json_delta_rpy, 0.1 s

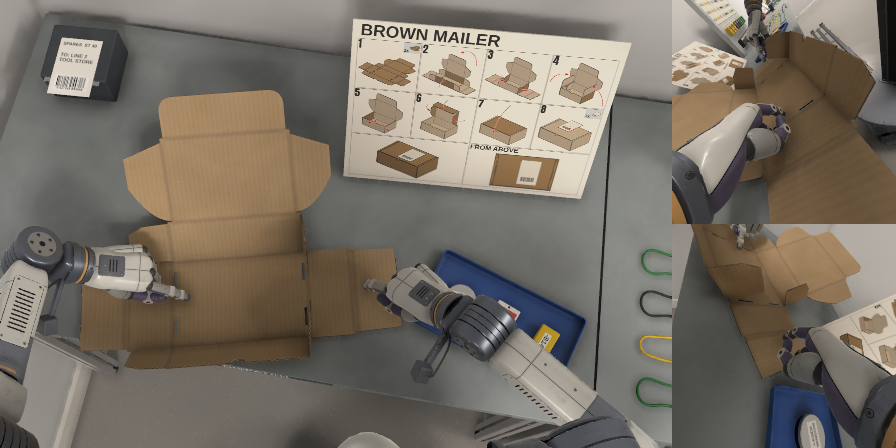R 378 -169 20, 9 5 -99, 87 48 10, 0, tips 32 78 94, 29 110 121, 5 40 64, -10 38 59, -22 37 55. L 532 227 1, -4 -15 -99, 24 96 -15, 0, tips 33 -78 95, 28 -109 122, 5 -40 64, -10 -37 59, -22 -37 55. Camera 129 4 1245, 32 -9 -94, -29 -96 -1

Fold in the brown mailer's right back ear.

{"right": {"position": {"x": -0.1, "y": 0.0, "z": -5.8}}, "left": {"position": {"x": -0.2, "y": 0.0, "z": 1.5}}}
